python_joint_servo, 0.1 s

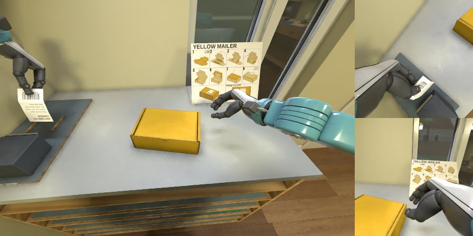R joints 89 43 -80 120 38 -49 100, 538 -16 1027, 13 67 -73, 98 4 21, 23, tips 15 28 124, 21 66 125, 4 66 125. L joints 114 73 -77 67 83 -116 5, 413 557 1088, -58 -12 -81, -79 -16 59, 0, tips 15 -41 123, 20 -52 124, 3 -51 125. Torso joints 255. Base. Head 14 43. Camera 173 20 1314, 71 18 -68, 25 -97 0
right.servo_j([1.551, 0.748, -1.400, 2.102, 0.663, -0.855, 1.750])
right.gripper.move(0.023)
right.move_thumb(0.015, 0.028, 0.124)
right.move_index(0.021, 0.066, 0.125)
right.move_middle(0.004, 0.066, 0.125)
left.servo_j([1.989, 1.270, -1.337, 1.172, 1.448, -2.017, 0.082])
left.gripper.move(0.000)
left.move_thumb(0.015, -0.041, 0.123)
left.move_index(0.020, -0.052, 0.124)
left.move_middle(0.003, -0.051, 0.125)
torso.move(0.255)
base.move(0.000, 0.000, 0.000)
head.move(0.251, 0.748)

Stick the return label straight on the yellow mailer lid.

right.servo_j([1.550, 0.746, -1.401, 2.097, 0.664, -0.852, 1.748])
right.move_middle(0.004, 0.066, 0.126)
left.servo_j([1.987, 1.268, -1.338, 1.168, 1.448, -2.014, 0.081])
left.move_thumb(0.016, -0.051, 0.120)
left.move_index(0.020, -0.046, 0.122)
left.move_middle(0.004, -0.047, 0.123)
base.move(-0.002, 0.000, 0.003)
